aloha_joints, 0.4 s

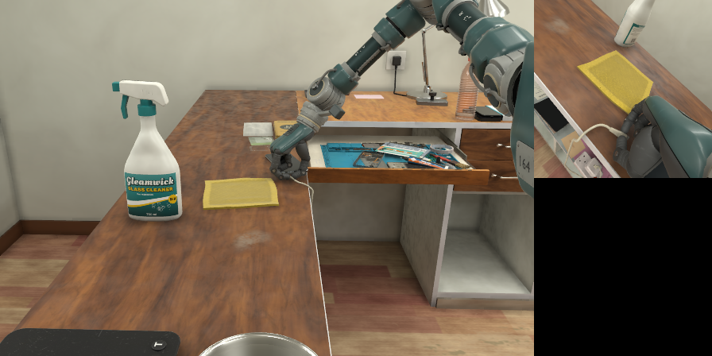R joints -20 117 -25 98 0 22 103, 437 -444 337, -4 11 -99, 94 34 -1, 0, tips 18 35 107, 19 54 106, 6 45 62, -10 44 56, -23 42 51. Torso joints 547. Camera 461 655 759, 3 -94 -35, -100 -3 0
[-0.356, 2.043, -0.445, 1.719, -0.001, 0.387, 1.798, 0.00, 0.018, 0.035, 0.107, 0.019, 0.054, 0.106, 0.006, 0.045, 0.062, -0.010, 0.044, 0.056, -0.023, 0.042, 0.051, 0.547]

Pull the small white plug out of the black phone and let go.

[-0.355, 2.042, -0.445, 1.718, 0.000, 0.387, 1.798, 0.10, 0.018, 0.028, 0.107, 0.018, 0.063, 0.106, 0.006, 0.044, 0.066, -0.010, 0.042, 0.059, -0.023, 0.041, 0.052, 0.547]
